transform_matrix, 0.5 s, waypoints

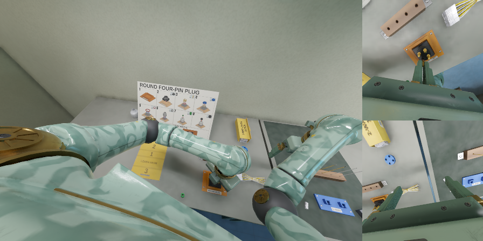R 500 -256 137, 0 0 -100, 25 -97 -1, 110. L 299 -27 82, 0 0 -100, -47 -88 0, 5. Base. Head 28 50. Camera 117 36 621, 56 30 -77, 47 -88 0
right matrix: 0.969 0.248 -0.003 0.500 0.248 -0.969 0.005 -0.256 -0.002 -0.005 -1.000 0.137; gripper: 0.110
left matrix: 0.883 -0.470 -0.005 0.299 -0.470 -0.883 0.000 -0.027 -0.004 0.003 -1.000 0.082; gripper: 0.005
base: 0.000 0.000 0.000
head: 0.494 0.879

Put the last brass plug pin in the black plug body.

right matrix: 0.969 0.246 -0.002 0.500 0.246 -0.969 0.004 -0.256 -0.001 -0.005 -1.000 0.136
left matrix: 0.883 -0.469 -0.005 0.299 -0.469 -0.883 0.000 -0.027 -0.004 0.003 -1.000 0.066; gripper: 0.000
